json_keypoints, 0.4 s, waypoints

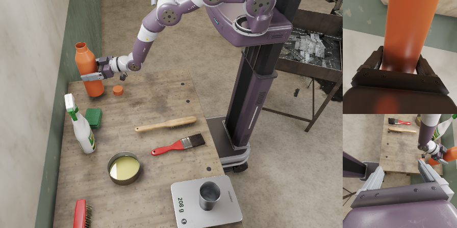R 338 -91 340, 11 67 -73, 93 19 31, 94. L 714 64 147, 96 -18 -23, 18 98 -1, 82. Camera 507 983 882, -12 -63 -76, -98 18 0
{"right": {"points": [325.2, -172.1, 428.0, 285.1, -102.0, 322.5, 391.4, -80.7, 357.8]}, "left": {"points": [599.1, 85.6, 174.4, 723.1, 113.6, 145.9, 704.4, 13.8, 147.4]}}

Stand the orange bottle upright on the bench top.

{"right": {"points": [324.9, -172.1, 428.0, 284.8, -102.1, 322.5, 391.1, -80.7, 357.9]}, "left": {"points": [598.2, 87.3, 153.9, 721.0, 111.3, 125.1, 704.9, 21.0, 127.0]}}
